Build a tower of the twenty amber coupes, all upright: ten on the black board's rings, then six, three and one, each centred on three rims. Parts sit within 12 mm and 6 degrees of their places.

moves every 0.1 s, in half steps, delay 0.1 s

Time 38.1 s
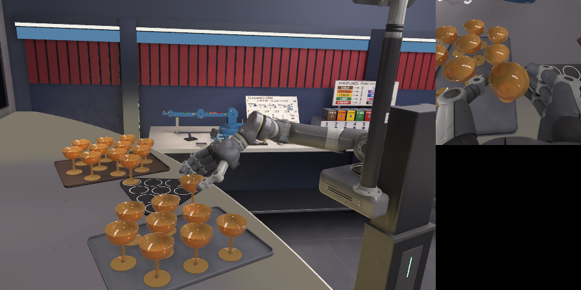C517 R484607518426558466459500591078t500449676i530545678m500551678r470544678e576594628

R441488578500532500500m500492499e501480504
R438490577501534502500m500493500e499474498
R439496574501536502500t500504500e490478487
R438496570500538500500t500503500i500501500m500494500e484480479
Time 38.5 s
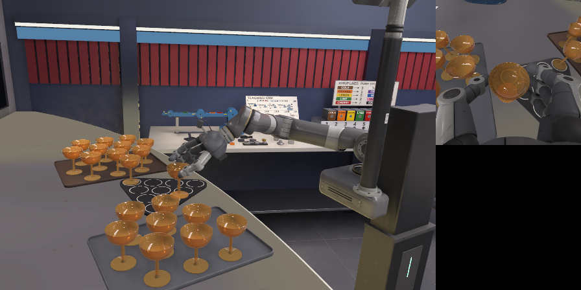C517 R470605536419558486483500599078t500450676i530544678m500551678r470544678e576589627

R434502565500538500500r500501500e478484471
R429504562501536502500t500502500e475488467
R425510560501536502500t500503500e472488461
R421514558501536502500t500504500m500493499e466494453
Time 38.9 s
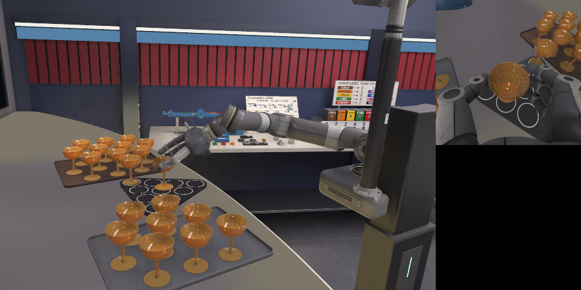C517 R454606551419558508511501599078t500449676i530545678m500551678r470545678e571586620

R423516551501532502500t500505500i500499500m500492499r500499500e467500447
R433516541501526502500t500506500e471500452
R447518530501518502500e476506458
R462514519501510502500t500505500m500493500
